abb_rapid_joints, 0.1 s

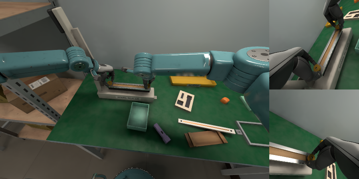R joints 99 12 -100 92 55 -93 111, 549 -49 109, 0 0 -100, 87 -49 0, 12, tips 15 27 125, 15 66 126, 6 43 74. L joints 100 47 -102 103 67 -47 37, 561 167 109, 0 0 -100, -87 49 0, 14, tips 15 -27 124, 15 -68 125, 6 -43 74. Torso joints 279. Base. Camera 157 4 511, 66 3 -75, 5 -100 0
T_ROB_R: MoveAbsJ [98.6,12.0,-100.1,91.8,55.0,-93.3,111.1], vmax, fine, tool0;
T_ROB_R: g_MoveTo 12.4;
T_ROB_R: Set_thumb [15.3,27.4,125.1];
T_ROB_R: Set_index [15.5,66.1,126.3];
T_ROB_R: Set_middle [6.2,43.4,74.4];
T_ROB_L: MoveAbsJ [99.8,46.8,-101.7,102.7,66.7,-47.4,37.0], vmax, fine, tool0;
T_ROB_L: g_MoveTo 13.8;
T_ROB_L: Set_thumb [15.5,-26.5,124.3];
T_ROB_L: Set_index [15.4,-67.5,125.2];
T_ROB_L: Set_middle [6.1,-43.2,73.9];
Set_torso [279.0];
Set_base [0.0,0.0,0.0];

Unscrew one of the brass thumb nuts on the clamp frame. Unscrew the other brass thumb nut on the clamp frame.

T_ROB_R: MoveAbsJ [99.2,15.3,-100.9,95.7,53.1,-87.4,104.0], vmax, fine, tool0;
T_ROB_R: g_MoveTo 0.0;
T_ROB_R: Set_thumb [16.9,42.6,120.0];
T_ROB_R: Set_index [17.5,50.6,120.8];
T_ROB_R: Set_middle [6.2,43.4,72.4];
T_ROB_L: MoveAbsJ [99.1,45.7,-100.9,105.2,58.6,-53.4,52.1], vmax, fine, tool0;
T_ROB_L: g_MoveTo 14.3;
T_ROB_L: Set_thumb [15.4,-24.5,124.2];
T_ROB_L: Set_index [15.4,-63.5,125.2];
T_ROB_L: Set_middle [6.1,-43.2,74.1];
Set_base [0.0,-0.1,0.0];
